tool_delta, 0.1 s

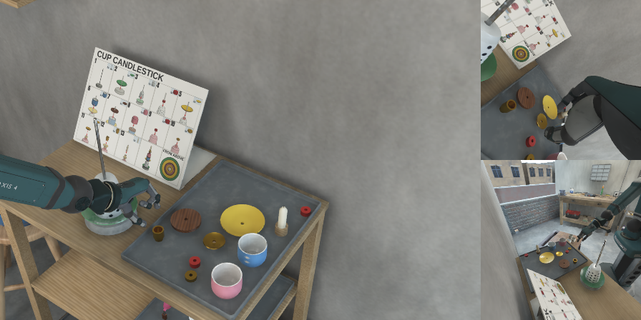R -184 943 935, 37 93 7, 51 -27 82, 24, tips 15 20 124, 16 74 125, 6 44 74. Base. Camera 1121, 2 64 77, 100 -3 0

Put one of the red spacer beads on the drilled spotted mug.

R486504532507513523501t500499500i500500500m500500500 B500500500
